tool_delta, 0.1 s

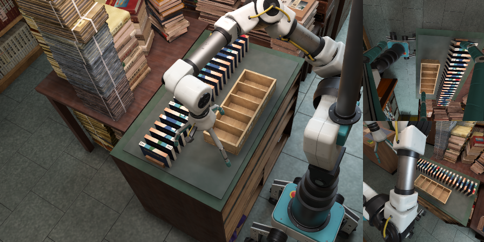R -60 1022 627, 6 99 10, -53 -6 85, 175, tips 0 -110 191, 95 55 191, -95 55 191. Base. Camera 1397, -12 81 57, 99 15 0

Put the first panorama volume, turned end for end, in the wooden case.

R514522529504494556500t500500500i500500500m500500500 B500500500
